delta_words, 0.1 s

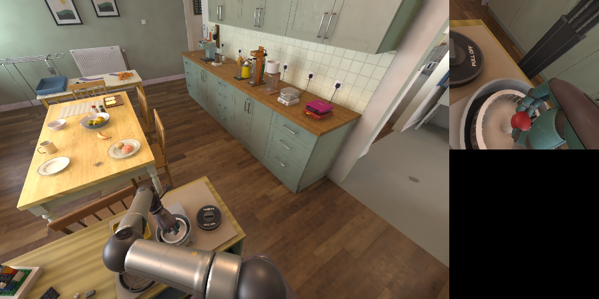R -257 880 422, 0 100 1, 79 1 -62, 21, tips 15 28 124, 24 63 125, 6 64 125, -10 42 56, -22 41 51. Base. Camera 1765, 0 65 76, 100 0 0

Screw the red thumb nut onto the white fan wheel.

R down 2 near 1 tipnear 1 cw 33 close 15t503524492i498487496m500489496r500500500l501500500 B500500500
